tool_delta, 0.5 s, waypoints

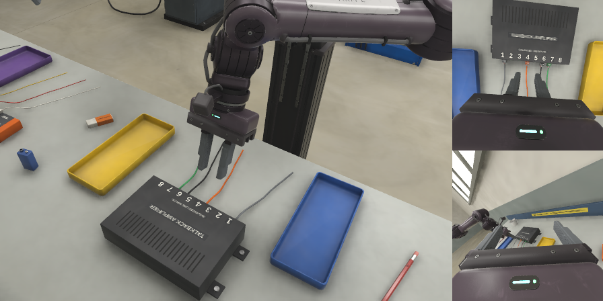R -321 255 756, 22 7 -97, -89 43 -17, 110. L -9 466 462, -16 95 -26, -84 0 54, 30. Camera 566, 2 68 74, 100 -3 0

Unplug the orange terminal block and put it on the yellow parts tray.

R500500500500500500500 L499498575500500500500
